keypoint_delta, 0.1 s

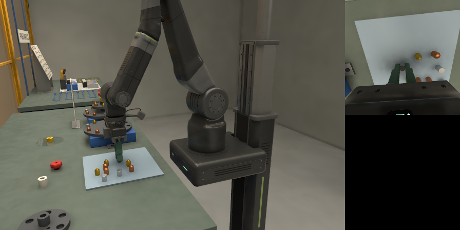R -195 389 851, 0 100 0, 35 0 -94, 14. Base. Camera 417, -1 27 96, 100 2 0

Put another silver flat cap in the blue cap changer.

R500495500503501493498501506
